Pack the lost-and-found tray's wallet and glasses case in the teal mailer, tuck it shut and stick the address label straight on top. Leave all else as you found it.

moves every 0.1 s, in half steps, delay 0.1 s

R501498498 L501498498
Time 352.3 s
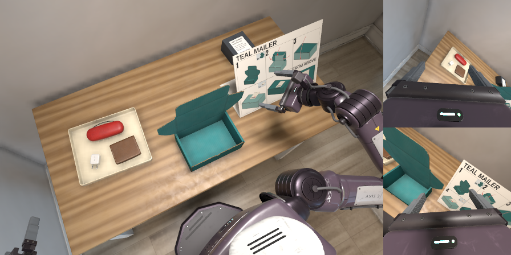C568 R567683361447567552545470584110e646672274 L396668248467562571562457566110e469619139

B500502496
B502506485
B504512470
B505518456
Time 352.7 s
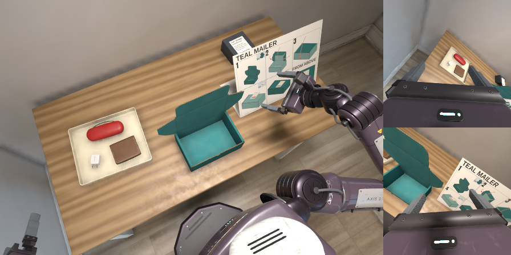C568 R570683359448567554547470583110e646672272 L396667251469562572564457564110e467619140

B507524445
B508527437
B509529431
R500500500 B510530428
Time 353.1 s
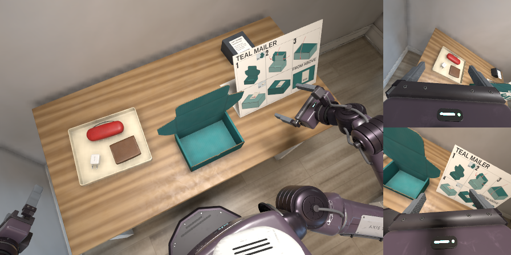C568 R585683345460567563563470572110e642672243 L393668275484562577575457550110e438619152

L502500500 B510530428
B509528432
B508525440
B506521450
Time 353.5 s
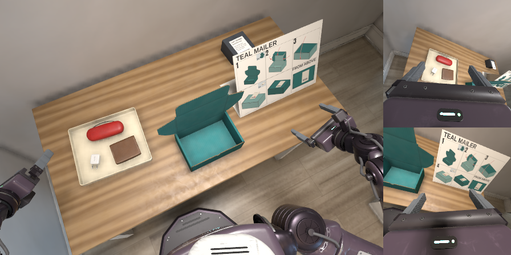C568 R596683331473567569575470559110e635672223 L394668297499562579583457535110e419619166

B504516462
B503510476
B502504490
hold
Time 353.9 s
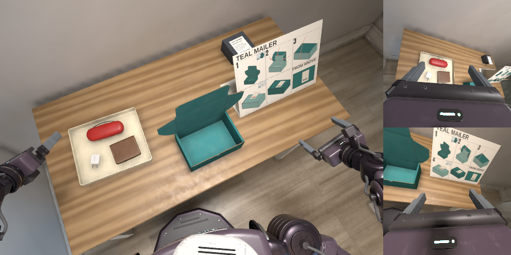C568 R601683322480567572581470551110e627672208 L396668309507562578586457527110e406619178

hold
hold
hold
hold
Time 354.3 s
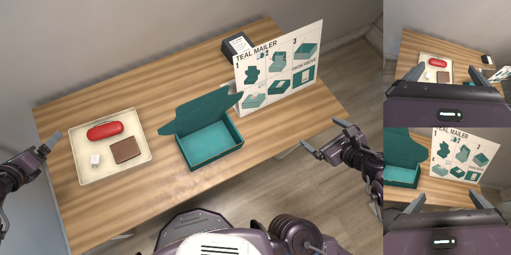C568 R602683322480567572581470551110e627672208 L397668309507562578586457527110e406619178

hold
hold
hold
E509499
E532495
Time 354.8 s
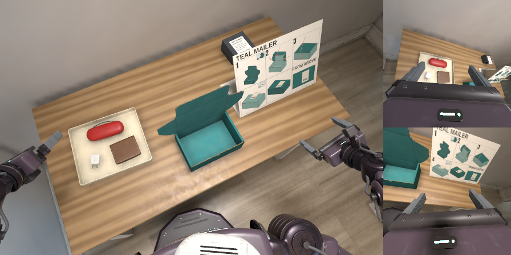C568 R601683322480567572581470551110e627672208 L397668309507562578586457527110e406619178

E560490
E579487
E575487
E551492
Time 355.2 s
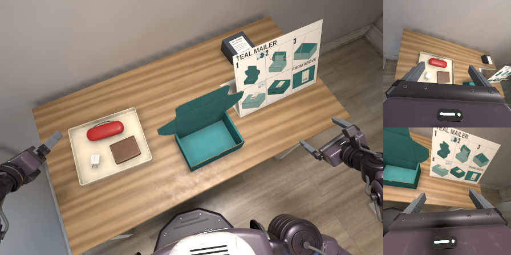C568 R601683322480567572581470551110e627672208 L397668309507562578586457527110e406619178

hold
hold
hold
hold
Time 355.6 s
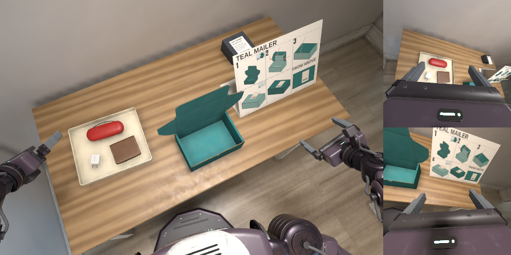C568 R601683322480567572581470551110e627672208 L397668309507562578586457527110e406619178

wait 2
L511530505504508501500
L523562513510516503500
L530584519513520504500
L534594521513522504500
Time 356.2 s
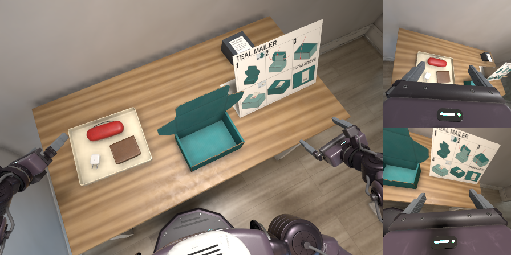C568 R602683322480567572581470551110e627672208 L400675310511559580588457520110e403622180

L535598521513524506500
L536596519514526508500
L535588517512530510500
L531578516507532511500
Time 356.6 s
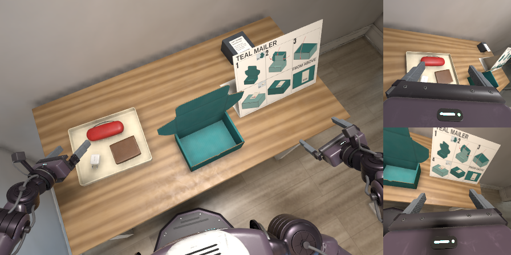C568 R601683322480567572581470551110e627672208 L407696316523552582592460499110e392631187

L526566512504534514500
L522554511504534516500
L519546508502534515500
L517540505499534516500
